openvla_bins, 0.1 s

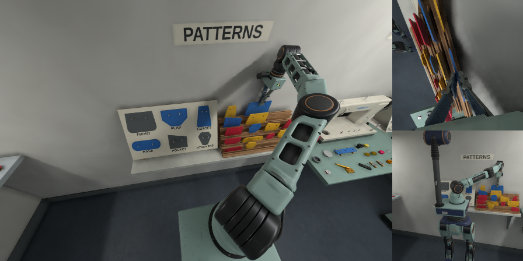R 404 -179 811, -2 59 81, -17 -80 58, 6. Base. Head -10 48. Camera 772, 0 -67 -74

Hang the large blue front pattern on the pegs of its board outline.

128 124 124 129 128 128 6 128 128 128 128 128
